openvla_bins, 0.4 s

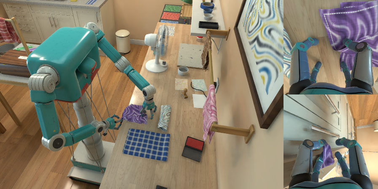R -167 196 1477, 57 -6 82, -27 -95 13, 36, tips 0 -25 123, 25 0 123, 0 25 123, -25 0 123. L 47 133 1442, 0 72 69, -90 29 -31, 80, tips 0 47 123, 46 0 123, 0 -47 123, -47 0 123. Base. Camera 2011, -1 -73 -69

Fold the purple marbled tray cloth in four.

131 126 126 128 128 128 0 128 138 124 114 128 122 128 114 122 142 128 122 128 128 128 128 128 128 162 128 128 128 128 128 128 128 128 128 129 128 128 128 128 128
